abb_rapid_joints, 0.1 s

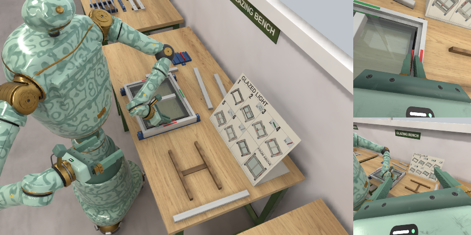R joints 17 66 10 111 -67 79 -89, 407 -284 1311, 30 94 -18, 93 -24 29, 110. L joints 65 24 -112 111 79 -138 17, 383 180 916, 50 50 -71, 72 -70 1, 9. Torso joints 441. Base. Camera 795 -643 2017, -26 59 -76, 91 41 0
T_ROB_R: MoveAbsJ [16.7,65.7,10.4,111.2,-67.0,78.7,-89.0], vmax, fine, tool0;
T_ROB_R: g_MoveTo 110.0;
T_ROB_L: MoveAbsJ [65.3,23.8,-112.1,110.8,79.0,-138.2,17.4], vmax, fine, tool0;
T_ROB_L: g_MoveTo 9.3;
Set_torso [441.1];
Set_base [0.0,0.0,0.0];

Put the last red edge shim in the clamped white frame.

T_ROB_L: MoveAbsJ [66.6,24.2,-111.7,112.6,82.0,-140.5,19.1], vmax, fine, tool0;
T_ROB_L: g_MoveTo 9.6;
Set_base [0.0,0.2,0.0];
